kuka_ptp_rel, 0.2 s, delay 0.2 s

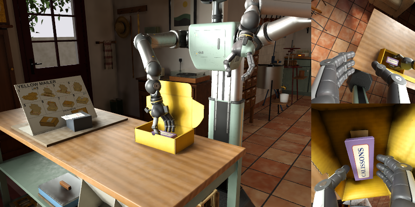R joints 91 8 -120 73 -52 18 -23, 566 9 58, -7 21 -97, -100 -5 6, 66, tips 0 -43 145, 23 41 147, 0 41 147, -23 41 147. L joints 142 69 -120 132 -81 5 -100, 482 330 355, 41 -1 -91, 31 -94 15, 40, tips 0 30 145, 23 -28 147, 0 -28 146, -23 -28 146. Torso joints 821. Base. Camera 1475 769 510, -72 -65 -25, -66 75 -3

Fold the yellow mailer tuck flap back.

R: PTP_REL {A1 2.54, A2 1.51, A3 1.59, A4 3.05, A5 -1.43, A6 -0.05, A7 1.05}
R: GRIP(67.1)
